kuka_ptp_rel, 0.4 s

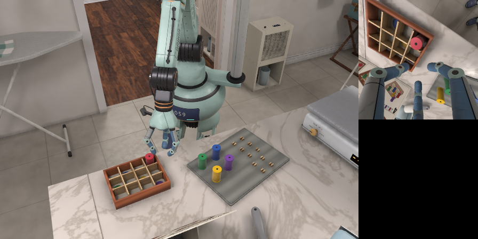R joints -5 11 118 -1 25 -123, 469 38 113, 31 2 -95, -60 78 -17, 45, tips 0 -31 146, 26 15 146, -27 15 147. Torso joints 273. Base. Camera 1156 312 882, -72 -22 -65, -28 96 -2

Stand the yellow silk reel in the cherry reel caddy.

PTP_REL {A1 -6.51, A2 -3.43, A3 8.58, A4 -2.90, A5 -17.61, A6 9.44}
